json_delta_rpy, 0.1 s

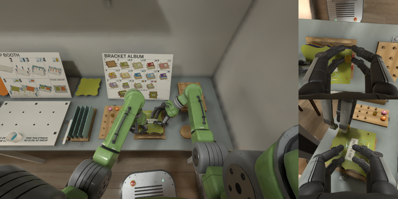R 420 -75 78, -17 68 -71, 97 25 1, 20, tips 19 -18 147, 18 18 147, -18 18 147, -18 -18 147. L 374 29 72, -14 0 -99, 6 100 0, 14, tips 18 15 146, 18 -15 147, -18 -16 147, -18 15 147. Base. Head -5 57. Camera 100 -7 787, 54 -5 -84, -9 -100 0

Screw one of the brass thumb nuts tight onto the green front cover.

{"left": {"position": {"x": 2.5, "y": 3.2, "z": 0.0}, "rotation": {"roll": -0.1, "pitch": 0.1, "yaw": -12.9}}}
